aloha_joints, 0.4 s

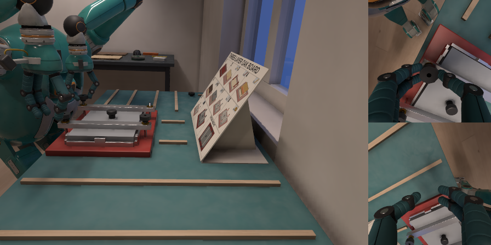R joints 102 96 -53 103 105 -104 -141, 469 -378 983, 0 -1 -100, -100 5 0, 32, tips 0 -25 145, 12 24 146, -12 24 146. L joints 156 33 -95 119 -59 63 156, 286 -66 922, 1 0 -100, 67 75 0, 25, tips 0 22 145, 12 -21 146, -12 -21 146. Torso joints 367. Base. Camera 927 -777 1178, -31 88 -36, 94 34 4
[2.722, 0.575, -1.666, 2.085, -1.031, 1.097, 2.719, 0.20, 0.000, 0.022, 0.145, 0.012, -0.021, 0.146, -0.012, -0.021, 0.146, 1.789, 1.672, -0.925, 1.801, 1.837, -1.824, -2.463, 0.25, 0.000, -0.025, 0.145, 0.012, 0.024, 0.146, -0.012, 0.024, 0.146, 0.367, 0.000, 0.000, 0.000]

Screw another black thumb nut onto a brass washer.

[2.742, 0.565, -1.701, 2.083, -1.019, 1.066, 2.866, 0.08, 0.000, 0.004, 0.138, 0.012, -0.008, 0.142, -0.012, -0.006, 0.141, 1.789, 1.671, -0.926, 1.800, 1.836, -1.824, -2.463, 0.25, 0.000, -0.025, 0.146, 0.012, 0.024, 0.146, -0.012, 0.024, 0.146, 0.367, 0.000, 0.000, 0.000]
